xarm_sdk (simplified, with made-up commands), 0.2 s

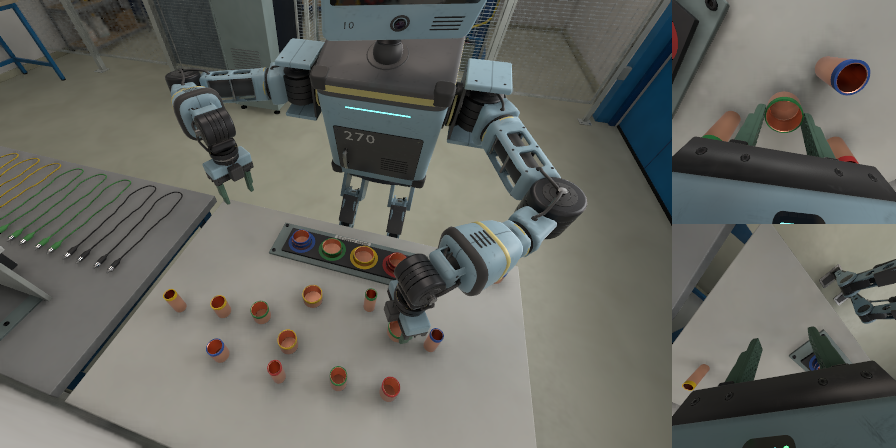R 366 -332 148, -1 0 -100, -87 49 1, 65. L 568 173 48, 1 -1 -100, 87 49 0, 50. Base. Camera 876 118 727, -63 -20 -75, -30 95 0
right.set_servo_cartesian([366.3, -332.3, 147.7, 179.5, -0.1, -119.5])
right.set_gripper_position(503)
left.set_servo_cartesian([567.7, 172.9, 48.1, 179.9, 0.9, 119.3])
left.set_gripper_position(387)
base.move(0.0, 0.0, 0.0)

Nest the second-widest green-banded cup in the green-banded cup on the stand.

right.set_servo_cartesian([366.1, -332.4, 147.8, 179.5, -0.1, -119.6])
left.set_servo_cartesian([562.4, 166.1, 88.1, 179.9, 0.8, 119.3])
left.set_gripper_position(305)
